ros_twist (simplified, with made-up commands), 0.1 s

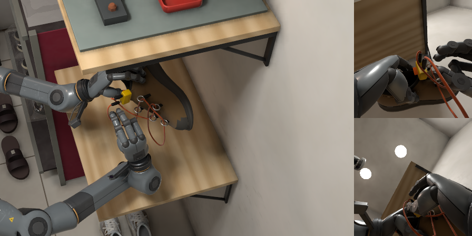R 564 -125 313, -17 83 53, 0 -54 84, 18, tips 17 29 123, 25 64 125, 6 64 125, -13 40 67. L 648 -61 334, 92 -37 -14, -17 -5 -98, 54, tips 6 -8 123, 26 -76 125, 6 -82 124, -16 -89 121. Camera 323 -1005 1558, 25 53 -81, 93 -36 5

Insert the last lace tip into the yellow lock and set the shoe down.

right_twist: {linear: {x: -0.001, y: -0.037, z: -0.025}, angular: {x: 0.03, y: 0.17, z: 0.09}}
right_gripper: {position: 0.018}
right_thumb: {thumb_x: 0.000, thumb_y: 0.000, thumb_z: 0.000}
right_index: {index_x: 0.000, index_y: 0.000, index_z: 0.000}
right_middle: {middle_x: 0.000, middle_y: 0.000, middle_z: 0.000}
right_ring: {ring_x: 0.000, ring_y: 0.000, ring_z: 0.000}
left_twist: {linear: {x: 0.000, y: 0.000, z: 0.000}, angular: {x: 0.00, y: 0.00, z: 0.00}}
left_gripper: {position: 0.040}
left_thumb: {thumb_x: 0.000, thumb_y: 0.000, thumb_z: 0.000}
left_index: {index_x: 0.000, index_y: 0.000, index_z: 0.000}
left_middle: {middle_x: 0.000, middle_y: 0.000, middle_z: 0.000}
left_ring: {ring_x: 0.000, ring_y: 0.000, ring_z: 0.000}
